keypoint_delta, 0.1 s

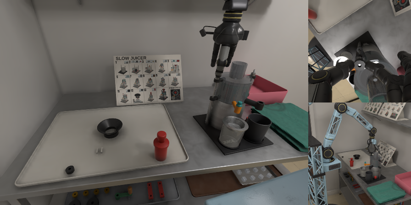R 272 203 615, 0 100 0, 38 0 93, 22, tips 0 -24 176, 30 95 176, 0 21 178, -30 107 171. Camera 500, 1 51 86, 100 -1 0

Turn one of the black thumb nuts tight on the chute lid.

R499500500499500496501500505t500500500i500500499m500500499r500500500
